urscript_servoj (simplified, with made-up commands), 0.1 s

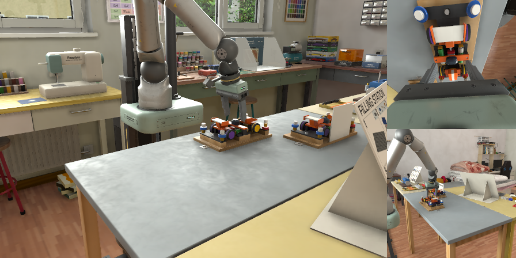R joints 44 29 60 124 -19 39 -65, 439 94 93, -1 24 -97, -100 -2 0, 70. Torso joints 464. Camera 1189 -623 373, -77 56 -31, 58 81 0
servoj([0.7749, 0.5142, 1.0512, 2.1638, -0.3272, 0.6883, -1.1316])
rq_move(94)
set_torso([0.464])

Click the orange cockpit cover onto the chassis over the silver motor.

servoj([0.6007, 0.4551, 0.9377, 2.1450, -0.4243, 0.7388, -0.9887])
rq_move(186)
